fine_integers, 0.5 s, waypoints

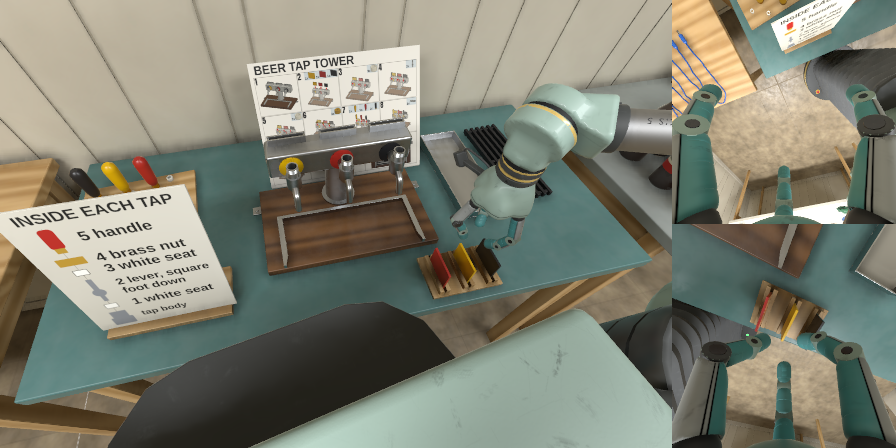R 311 -390 160, 0 1 -100, -25 -97 -1, 36, tips 0 -26 147, 22 13 147, -22 13 147. L 364 366 562, 0 0 -100, 0 -100 0, 142, tips 0 82 147, 71 -41 147, -71 -41 147. Base. Head -21 54. Camera 92 -26 650, 55 -21 -81, -35 -94 0
31129,-39017,15985,-31110,3923,80,3588,0,-2600,14653,2236,1306,14672,-2240,1304,14673,36368,36583,56237,31408,0,-22,14210,0,8199,14658,7108,-4104,14653,-7108,-4102,14654,0,0,0,-3604,9462

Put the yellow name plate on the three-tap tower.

30751,-40306,8617,-31294,2218,-1,3595,0,-2596,14657,2257,1267,14702,-2258,1266,14702,36413,36591,56221,31395,0,-37,14210,0,8199,14658,7108,-4104,14653,-7108,-4102,14654,5,4,0,-3588,9454
